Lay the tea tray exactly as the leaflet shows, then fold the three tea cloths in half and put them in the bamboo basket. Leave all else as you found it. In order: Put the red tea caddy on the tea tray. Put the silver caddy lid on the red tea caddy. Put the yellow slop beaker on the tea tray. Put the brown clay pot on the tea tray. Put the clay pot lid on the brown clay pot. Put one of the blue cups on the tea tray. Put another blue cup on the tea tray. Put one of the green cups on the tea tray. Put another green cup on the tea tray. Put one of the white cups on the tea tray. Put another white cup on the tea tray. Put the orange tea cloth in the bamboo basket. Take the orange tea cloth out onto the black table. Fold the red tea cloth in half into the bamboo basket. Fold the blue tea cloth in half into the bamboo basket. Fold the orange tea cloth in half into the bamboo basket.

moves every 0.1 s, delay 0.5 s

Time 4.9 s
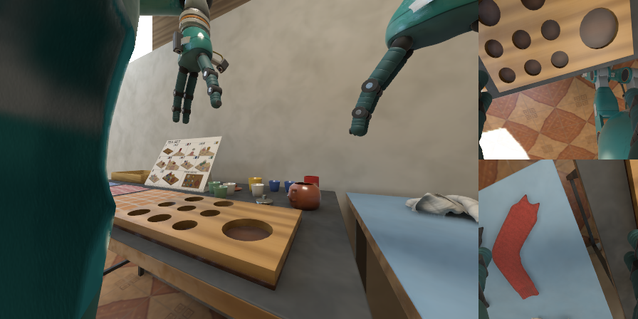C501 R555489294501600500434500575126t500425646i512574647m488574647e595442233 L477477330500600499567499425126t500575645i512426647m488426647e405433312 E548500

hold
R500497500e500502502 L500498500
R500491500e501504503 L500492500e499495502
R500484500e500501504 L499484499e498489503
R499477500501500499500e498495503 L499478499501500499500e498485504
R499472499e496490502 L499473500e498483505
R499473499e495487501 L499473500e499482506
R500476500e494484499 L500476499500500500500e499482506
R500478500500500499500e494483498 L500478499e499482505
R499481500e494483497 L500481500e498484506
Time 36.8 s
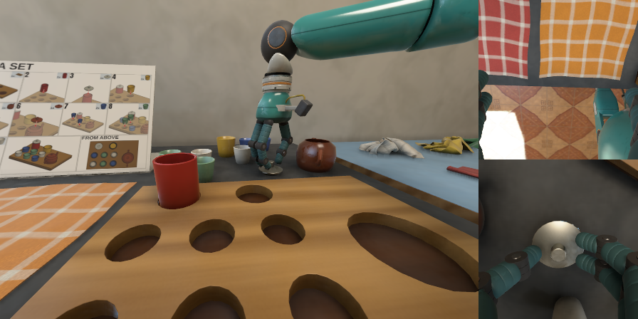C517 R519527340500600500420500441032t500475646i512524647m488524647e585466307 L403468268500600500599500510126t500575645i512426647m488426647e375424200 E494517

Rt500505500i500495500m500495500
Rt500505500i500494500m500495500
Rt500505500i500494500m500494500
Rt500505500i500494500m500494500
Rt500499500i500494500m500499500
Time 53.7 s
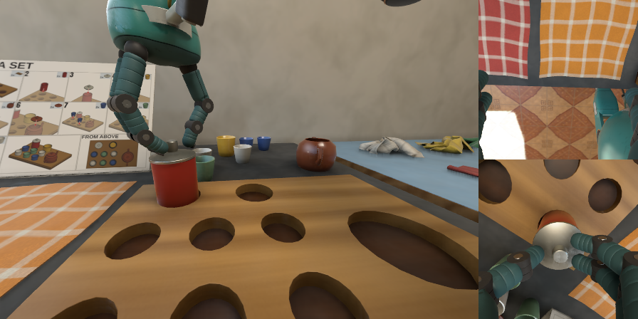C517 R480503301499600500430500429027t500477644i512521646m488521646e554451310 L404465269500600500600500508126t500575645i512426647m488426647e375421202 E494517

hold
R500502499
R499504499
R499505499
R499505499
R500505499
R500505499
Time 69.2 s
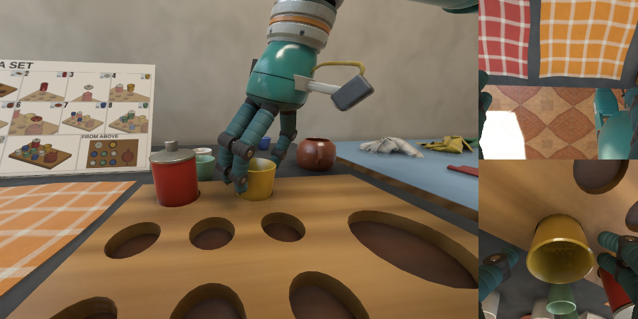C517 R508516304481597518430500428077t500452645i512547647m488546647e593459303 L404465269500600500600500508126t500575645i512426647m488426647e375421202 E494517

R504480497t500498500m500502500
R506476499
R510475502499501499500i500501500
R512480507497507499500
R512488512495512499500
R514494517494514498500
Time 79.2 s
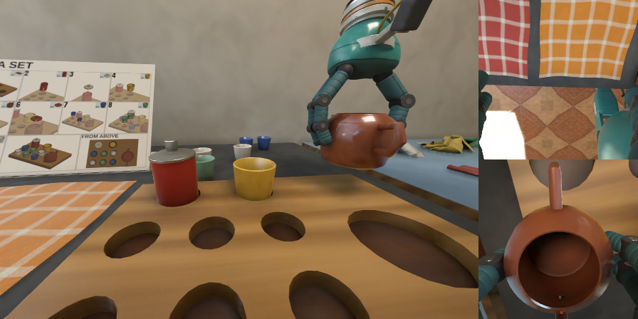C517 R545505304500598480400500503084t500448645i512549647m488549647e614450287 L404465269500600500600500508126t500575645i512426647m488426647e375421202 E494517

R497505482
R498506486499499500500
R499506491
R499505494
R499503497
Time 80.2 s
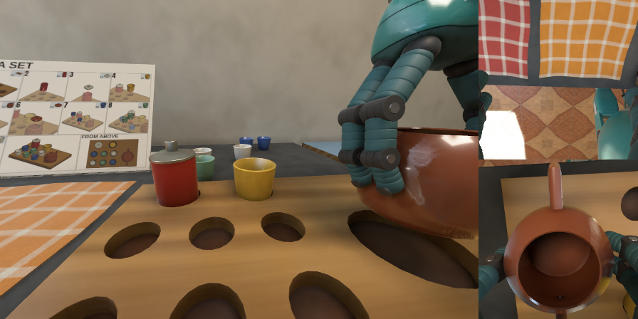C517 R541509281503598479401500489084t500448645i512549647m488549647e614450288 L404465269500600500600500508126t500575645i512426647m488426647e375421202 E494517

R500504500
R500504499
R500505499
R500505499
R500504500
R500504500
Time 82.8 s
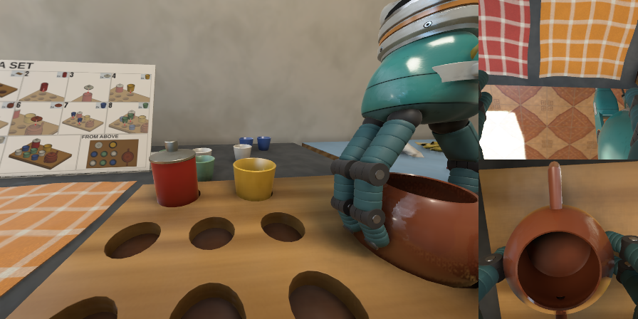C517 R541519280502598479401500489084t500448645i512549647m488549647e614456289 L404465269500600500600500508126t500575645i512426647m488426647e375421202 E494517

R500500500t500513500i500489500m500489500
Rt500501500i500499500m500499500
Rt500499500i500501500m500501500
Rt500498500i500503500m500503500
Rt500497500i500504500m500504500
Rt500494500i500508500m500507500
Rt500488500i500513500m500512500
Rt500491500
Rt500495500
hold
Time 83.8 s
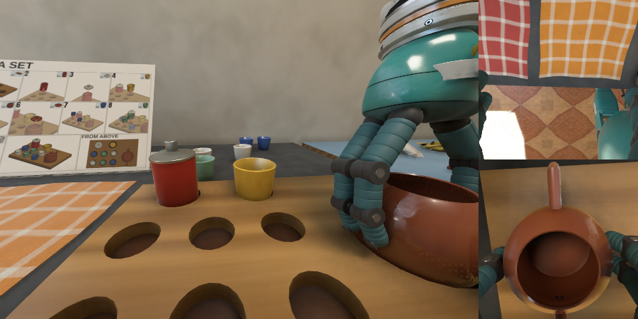C517 R541519280503598479401500489090t500445645i512551647m488552647e614456289 L404465269500600500600500508126t500575645i512426647m488426647e375421202 E494517

hold
hold
hold
hold
Le497504502
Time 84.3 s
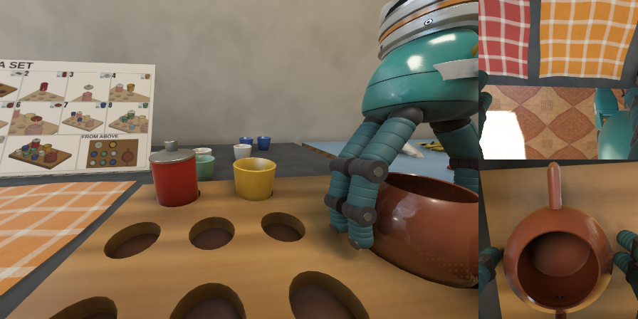C517 R541519280503598479401500489112t500435645i512564647m488563647e614456289 L404465269500600500600500508126t500575645i512426647m488426647e375421202 E494517

Le491512507
Le487517511
Le487518511
Le489516511
Le491514510
Le492512509
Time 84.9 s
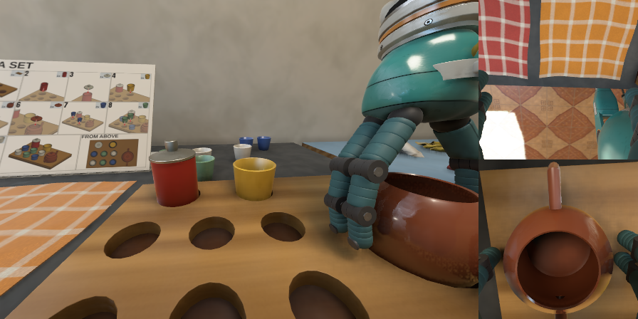C517 R541519280503598479401500489112t500435645i512564647m488563647e614456289 L404465269500600500600500508126t500575645i512426647m488426647e373424203 E494517

Le493511508
Le495509507
Le496508506
R500500500 Le496507505
L499500500e496507505
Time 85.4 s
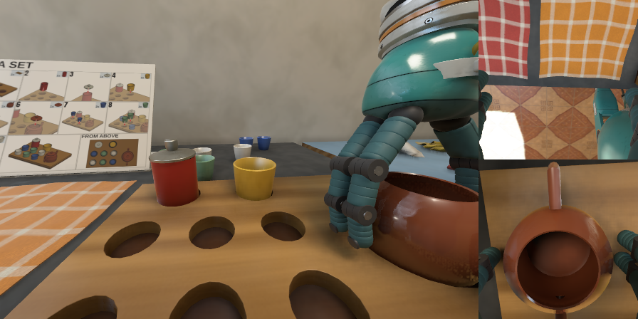C517 R541519280503598479401500489112t500435645i512564647m488563647e614455289 L404465269500600500600500508126t500575645i512426647m488426647e368432209 E494517

L499501500e497506504
R500500500 L501501501500499499500t500492500i500508500m500508500e498505504
R500498500 L504501502500497500500t500488500i500512500m500512500
R500496501 L507502504500496500500t500489500i500511500m500511500
R500495502 L509503506500494500500t500491499i500511499m500511499
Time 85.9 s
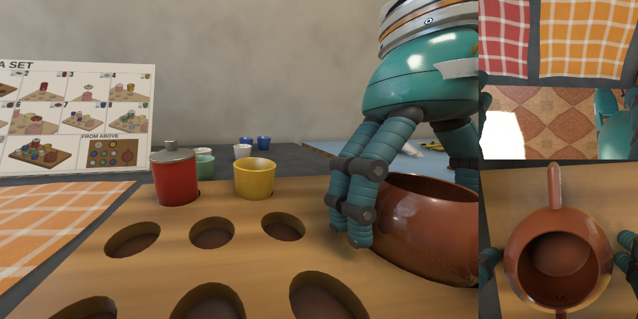C517 R541519280503598479401500489112t500435645i512564647m488563647e614455289 L404465269500600500600500508126t500575645i512426647m488426647e366436212 E494517

R500494502 L512504507500492500500t500493500i500511500m500511500
R500493501 L515505509500490500500t500494500i500511500m500511500
R499492501 L518505511500487500500t500494500i500512500m500512500
R499491502 L520506513500485500500t500493500i500512500m500512500
R500490502 L522507515500485500500t500493500i500512500m500512500
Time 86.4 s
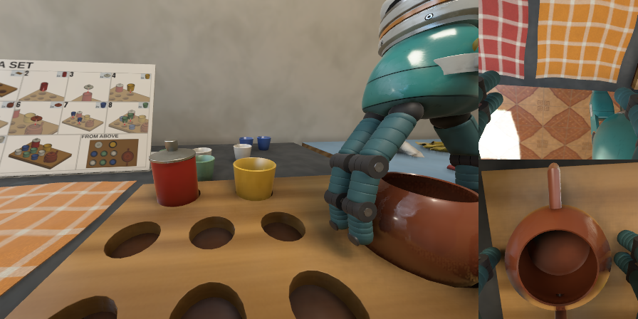C517 R541518280503598479401500489112t500435645i512564647m488563647e614455289 L407466271500600500599500515106t500562646i512439647m488439647e365437216 E494517

R500488503 L523507515500484499500t500492500i500512500m500512500
R500487503 L524507515500483499500t500492500i500512500m500512500e506497529
R500487503 L524507515500483500500t500491500i500512500m500512500e507496529
R500486503 L524507515501484500500t500491500i500505500m500505500
R501485505 L524508515501483500500t500491500i500505500m500505500
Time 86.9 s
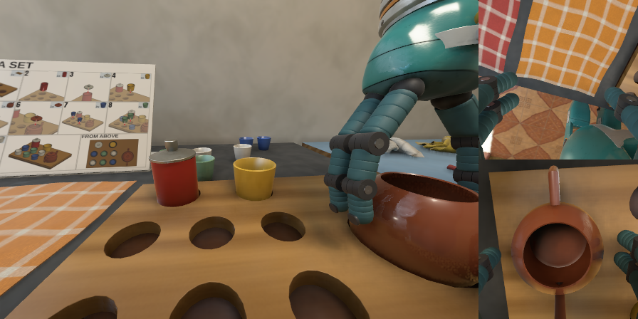C517 R541513281503598479401500489112t500435645i512564647m488563647e614453288 L417469277500600500592500538079t500552646i512457647m488457647e366437229 E494517

R504484506 L524508515500483500500t500488500
R507485508501499500500 L524507515500483499500t500498500
R509487509 L524507515500483500500t500490498i500510498m500510498
R512489510502499501500 L523507515500483500500t500495500i500501500m500501500
R515493512502498501500 L522507516500483500500t500489498i500506499m500506499
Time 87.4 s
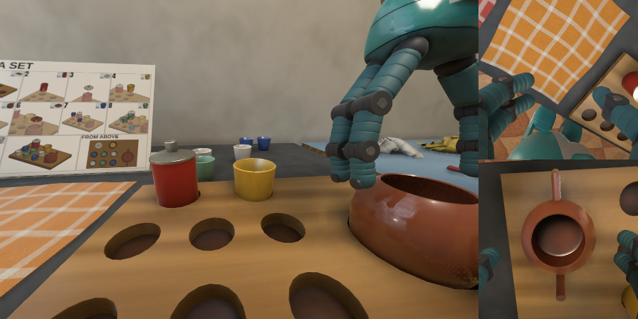C517 R541506283503598479401500489112t500435645i512564647m488563647e613449288 L431473285500600500575500566053t500540646i512469647m488469647e370436246 E494517

R517496512502498500500 L521507517501484500500t500499501i500496501m500496501e515497521
R517496512503498500500 L520508518501484500500
R517496512 L518508519500483499500
R516497512502499501500 L516508520500483499500t500501500i500498500m500498500
R517498512502498501500 L514508520501483500500
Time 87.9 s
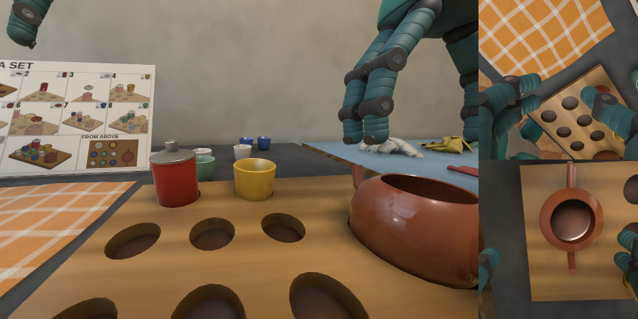C517 R547499289502598482401500487112t500435645i512564647m488563647e618446282 L444477293500600499550501586036t500529645i512475646m488475646e378436262 E494517

R517497512502498500500 L513507520501484499500
R517496512503498500500 L511507520501484499500
R517497512503498500500 L509508521501483499500
R517497512502499500500 L509508522501483499500
R516497512502499500500 L507507523501484499500
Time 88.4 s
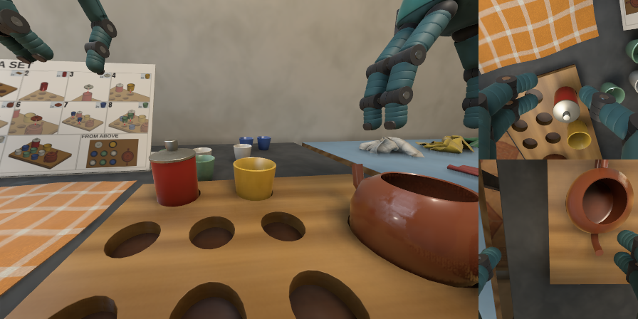C517 R556497295501599485401499484112t500435645i512564647m488563647e624445274 L454482304500600500520500598040t500529646i512472647m488472647e387436272 E494517

R516497511502498500500 L506508523501484499500
R516497511502498501500 L505508524501483499500
R515498511502498501500 L505507524501483499500e511501509
R514498510502499500500 L505507524502484499500e512500509
R514497510502499500500 L505507524502484499500e511501508
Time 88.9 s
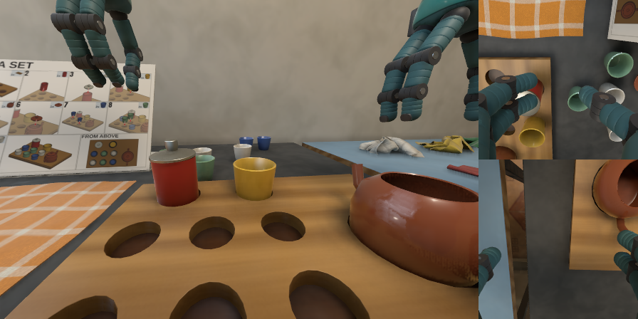C517 R566495302502599490402500481112t500435645i512564647m488563647e627444268 L459486316501600501488499599040t500529645i512472647m488472647e393437279 E494517

R513497509502499500500 L505508524501483499500
R512498509502499500500 L505507525501483499500
R512498509502499500500 L505507525501484499500
R512498508501499500500 L505508524501484499500
R511498507501499500500 L505508524501483499500
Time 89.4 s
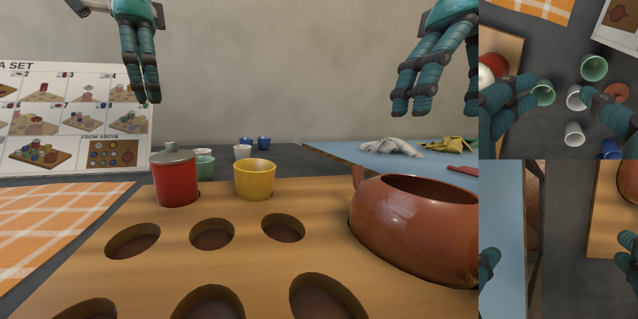C517 R574494308501600493402499478112t500435645i512564647m488563647e630443263 L462490329502600504458497591040t500529645i512472647m488472647e399439284 E494517

R510498507502499500500 L505508524501483499500
R509498507502499500500 L505508524501484499500
R509498506501499500500 L505508524501484499500
R508499506501499501500 L504508523501484500500
R507499506 L504508520501485500500
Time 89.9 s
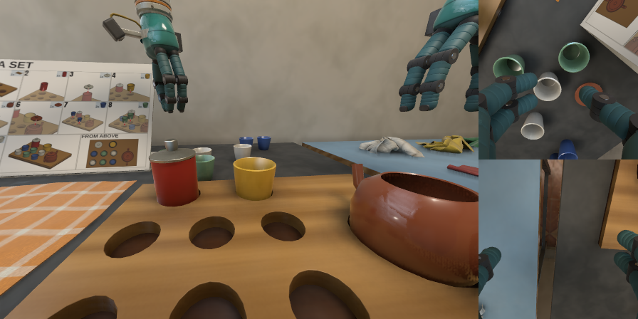C517 R581493312501600496403500476112t500435645i512564647m488563647e631443260 L465494343503600506431498572040t500529645i512472647m488472647e408441290 E494517

R507499505501499500500 L504509518501488499500
R506499504 L502511519501492499500
R505499504501500500500 L502514520501496500500
R505499504501500500500 L502515519
R505499503 L501515516
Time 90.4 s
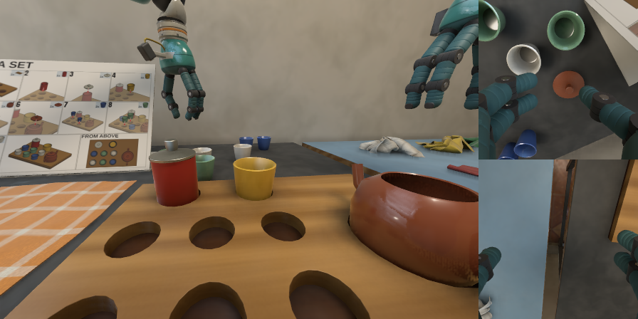C517 R586492316500600498403499474112t500435645i512564647m488563647e631442259 L468499356501600507412498548040t500529645i512472647m488472647e418444295 E494517

R504499503 L501513513
R503499502501499500500 L500511510
R502500502 L500508508
R501500501 L500504505
L500501502
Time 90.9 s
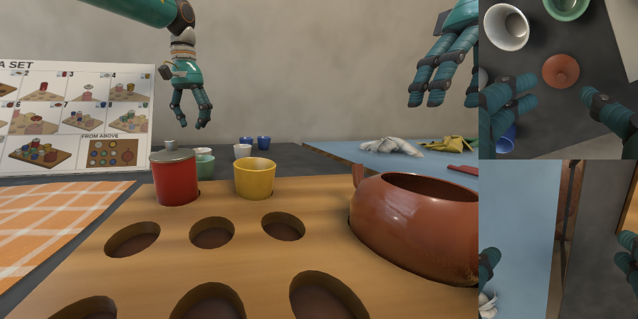C517 R589491318500600500404500474112t500435645i512564647m488563647e632442258 L469506366502600508409498541040t500529645i512472647m488472647e427449298 E494517

hold
hold
L500504500t500499500i500501500m500501500
L500508500t500492498i500506499m500506499
L501511499t500497500i500503500m500503500
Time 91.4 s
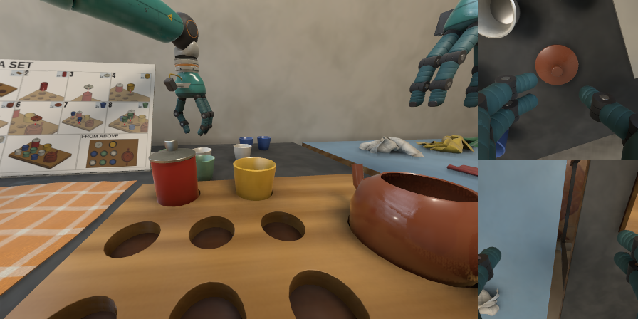C517 R590491319500600501404500473112t500435645i512564647m488563647e632442258 L469510369501600509409498541040t500529645i512472647m488472647e431452299 E494517

L501512498t500492498i500506499m500506499
L500514499t500485496i500512497m500512497
L500514500t500501500i500500501m500500501
L500513500t500505502i500497501m500497501
R501500500 L500513500
L500512501
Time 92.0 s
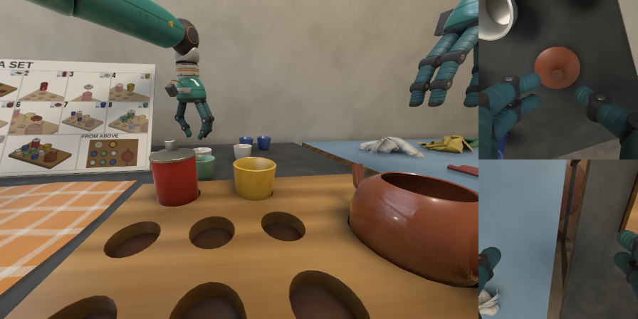C517 R590491319500600501404500473112t500435645i512564647m488563647e632442258 L470514369501600509409498541031t500524645i512476646m488476646e431454299 E494517

R500500500 L500510501
L500508501t500501500
L500506501
hold
hold
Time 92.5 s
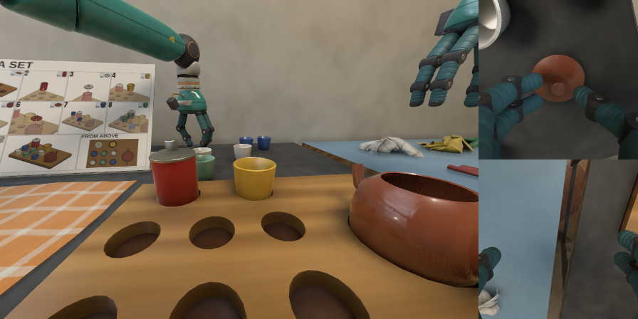C517 R590491319500600501404500473112t500435645i512564647m488563647e632442257 L470521369502600509409498541031t500524645i512477647m488477647e431458300 E494517

L500500500
hold
Lt500496500i500504500m500504500
Lt500495500i500505500m500505500
Lt500495500
Lt500495500i500505500m500505500
Lt500495500i500505500m500505500
Lt500495500i500505500m500505500
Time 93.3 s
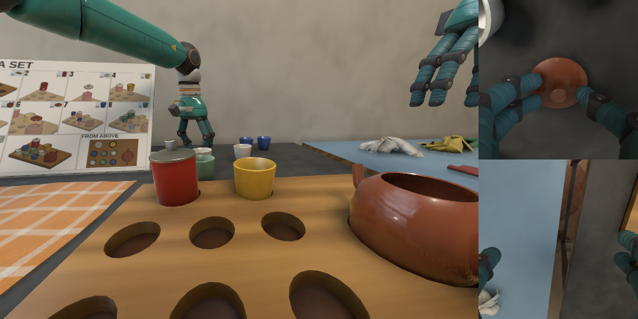C517 R590491319500600501404500473112t500435645i512564647m488563647e632442257 L470524370502600509409498541031t500525645i512477647m488477647e431459300 E494517

Lt500495500i500505500m500505500
Lt500495500i500505500m500505500
Lt500495500i500505500m500505500
Lt500499500i500505500m500505500
Lt500501500i500505500m500500499
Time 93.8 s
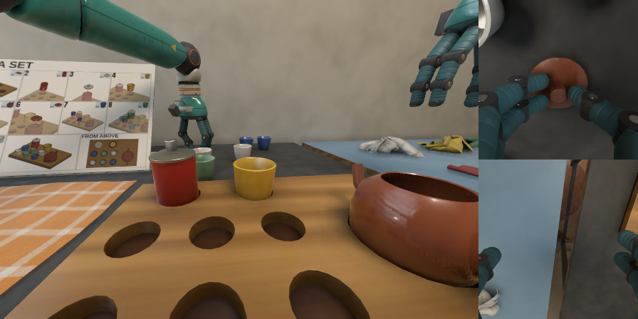C517 R590491319500600501404500473112t500435645i512564647m488563647e632442258 L470524369502600509409498541015t500517645i512484647m488484647e431459300 E494517

Lt500498499i500501499m500502499
Lt500492497i500503498m500505498
Lt500488495i500505497m500508497
Lt500489496
Lm500508497
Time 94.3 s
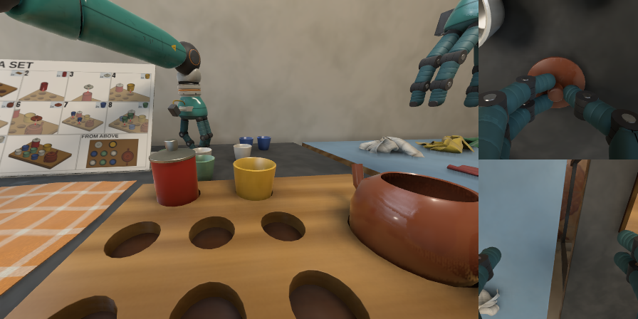C517 R590491319500600501404500473112t500435645i512564647m488563647e632442258 L470524369502600509409498541008t500514646i512490647m488488647e431459300 E494517

Li500505498m500509497
hold
Lt500492496
hold
hold
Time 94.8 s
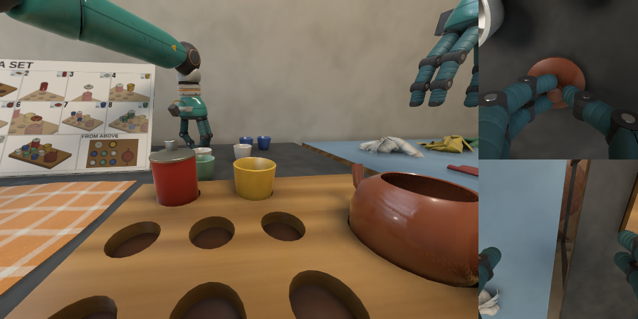C517 R590491319500600501404500473112t500435645i512564647m488563647e632442258 L470524370502600509409498541005t500511645i512491646m488488647e431459300 E494517

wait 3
L500495499
L501490499
L502484498
L503479497
L503472497
L504468495
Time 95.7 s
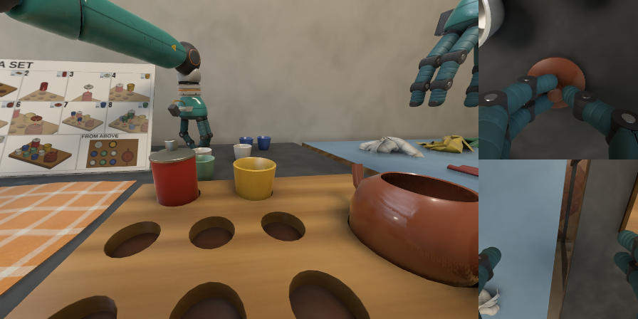C517 R590491319500600501404500473112t500435645i512564647m488563647e632442258 L470523369502600509409498541005t500511645i512491646m488488647e431459300 E494517

L508464491
L512464485
L518470477499503500500
L525479470499505500500
L528489466500506500500
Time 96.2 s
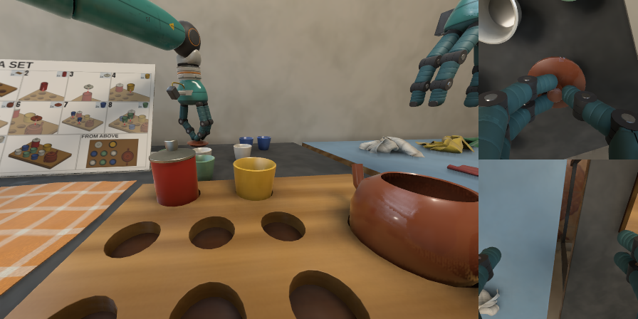C517 R590491319500600501404500473112t500435645i512564647m488563647e632442257 L471510368502600509409498541005t500511645i512491646m488488647e430452299 E494517

L529496465500506500500
L529498465500505500500m500510496
L531498464500505500500t500490496i500506498
L530499464499506500500
L530499464499506500500
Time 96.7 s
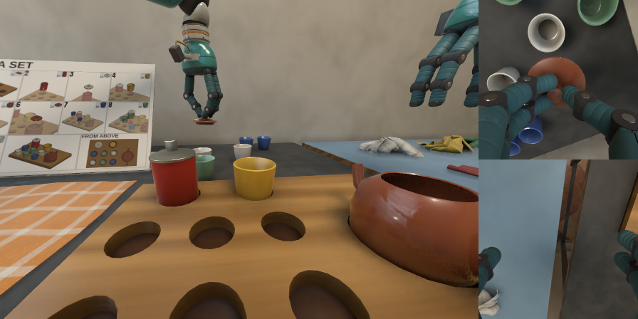C517 R590491319500600501404500473112t500435645i512564647m488563647e632442258 L482496354502600509412498547005t500511645i512491646m488488647e427443297 E494517

L530499464499506500500
L530499464499506500500t500492497i500504498
L529499464500505499500
L530498464500505499500
L530498464500506500500
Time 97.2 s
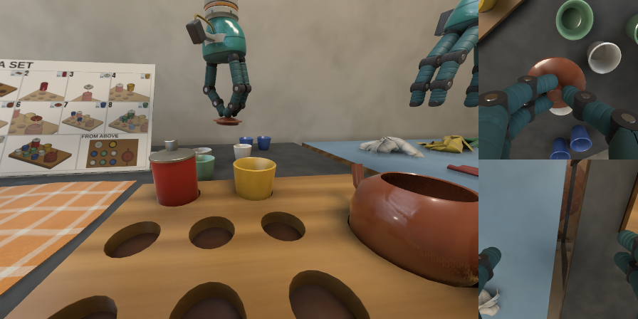C517 R590491319500600501404500473112t500435645i512564647m488563647e632442258 L498496334502600509417497556004t500511645i512491646m488488647e429440296 E494517

L530499464499506500500
L529499465499505500500
L529498466500505500500
L527498467500505500500
L525499469500505499500
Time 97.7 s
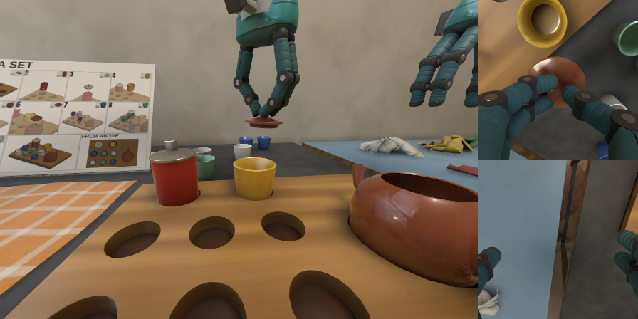C517 R590491319500600501404500473112t500435645i512564647m488563647e632442258 L515495313503600508424497565004t500511645i512491646m488488647e438438297 E494517

L522499473499505499500
L520500476499504500500
L518500479500503500500
L515502481500503500500
L512505486
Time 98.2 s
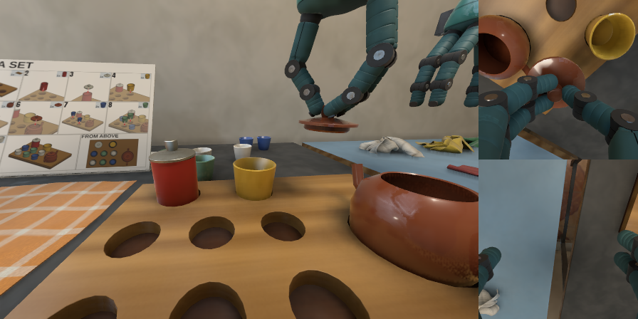C517 R590491319500600501404500473112t500435645i512564647m488563647e632442258 L530494294504600508430498572004t500511645i512491646m488488647e452435295 E494517

L509506489
L506506493
L504505495
L502503497
L501501499
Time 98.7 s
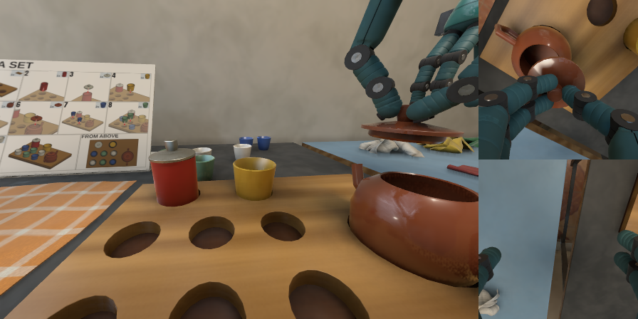C517 R590491319500600501404500473112t500435645i512564647m488563647e632442258 L539495283504600507435498576004t500511645i512491646m488488647e462435293 E494517

hold
hold
E498500
E481500
E452500
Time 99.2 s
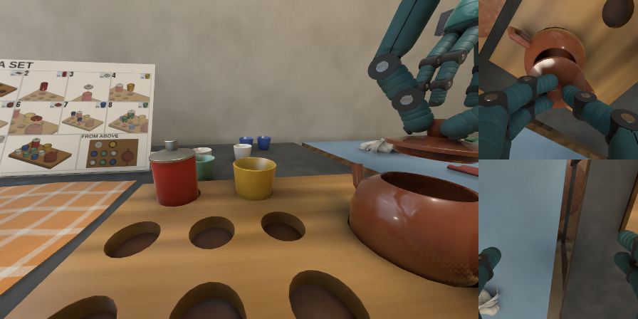C517 R590491319500600501404500473112t500435645i512564647m488563647e632442258 L541498280505600507435498576004t500511645i512491646m488488647e465435293 E494517

Li500503499 E422500
E404500
E407500
E431500
hold
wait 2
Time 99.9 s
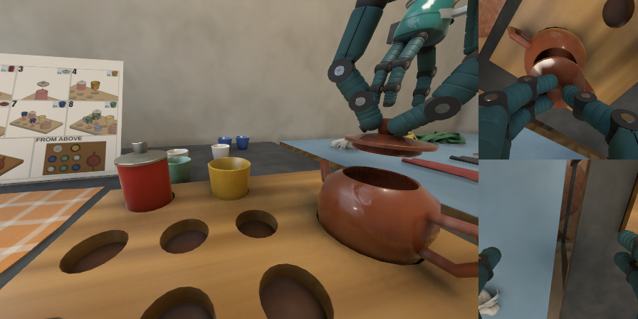C517 R578496330500600501408500461112t500435645i512564647m488563647e627447275 L534502286504600507426498567004t500511645i512491646m488488647e457440289 E482517

hold
hold
hold
hold
L500501500
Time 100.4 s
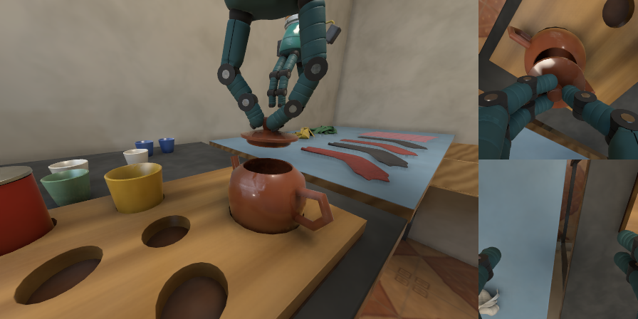C517 R533493353500600500430500429112t500435645i512564647m488563647e600444321 L510499296501600508406498533005t500511645i512491646m488488647e437437269 E465517

L500502499
L500503498
L500504498
L500504499
L500504499t500491496i500504499m500511495
L500504498
L500504499
L499504500t500490495i500505498
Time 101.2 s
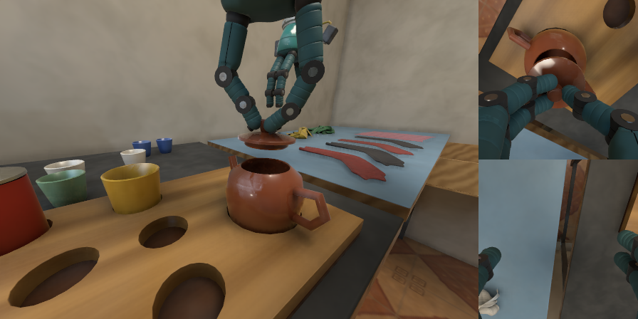C517 R532493353500600500431500428112t500435645i512564647m488563647e599444322 L509500295501600508405498532005t500511645i512491646m488488647e437438268 E465517

L500504500
L500503500m500512495
L500503500t500489496
L500504500
L500504499
